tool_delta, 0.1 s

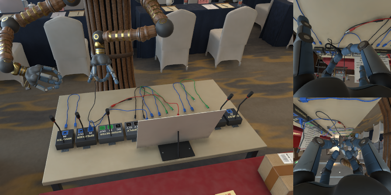R -542 743 1156, 86 49 17, 20 -62 76, 38, tips 0 -29 179, 29 0 179, 0 28 179, -28 0 179. L -285 785 1226, 5 89 -45, 56 35 75, 4, tips 0 11 162, 126 0 173, -1 -13 162, -121 0 176. Base. Camera 965, 0 60 80, 100 0 0

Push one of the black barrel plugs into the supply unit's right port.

R500500500500500500501t500500500i500500500m500500500r500500500 L497500501502511486496t500484486i504500497m500525478r500500500 B500500500
